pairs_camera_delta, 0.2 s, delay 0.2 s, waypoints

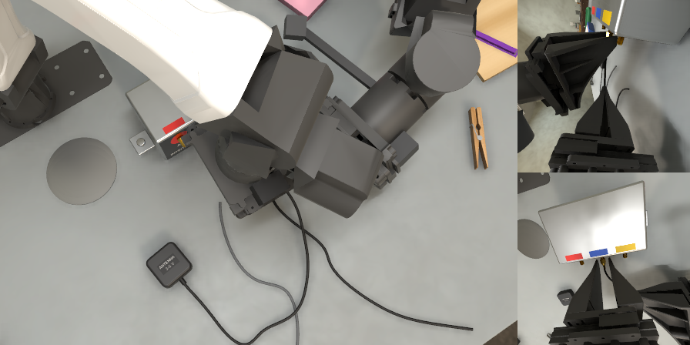R -47 -43 643, -13 14 98, 85 -50 19, 17. L 19 -10 632, -70 71 8, 26 15 95, 0. Camera 647, -2 -30 -96

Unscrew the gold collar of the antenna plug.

R: position x=+1 y=-1 z=-1 rotation rx=-11.4 ry=-16.7 rz=+5.5 | L: position x=+0 y=+0 z=+0 rotation rx=-0.2 ry=+0.1 rz=-0.1
